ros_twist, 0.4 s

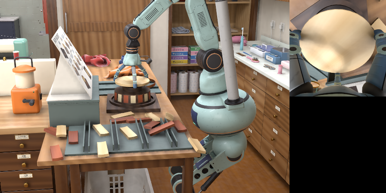R 360 55 120, 1 0 -100, 79 62 1, 142, tips 0 -93 139, 81 46 139, -81 46 139. Base. Camera 354 1930 633, -3 -95 -30, -100 3 0

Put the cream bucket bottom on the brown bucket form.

twist: {linear: {x: 0.000, y: 0.000, z: -0.010}, angular: {x: 0.00, y: 0.00, z: 0.00}}
gripper: {position: 0.142}
thumb: {thumb_x: 0.000, thumb_y: 0.003, thumb_z: 0.000}
index: {index_x: 0.000, index_y: 0.000, index_z: 0.000}
middle: {middle_x: 0.000, middle_y: 0.000, middle_z: 0.000}
cmd_vel: {linear: {x: 0.000, y: 0.000}, angular: {z: 0.000}}
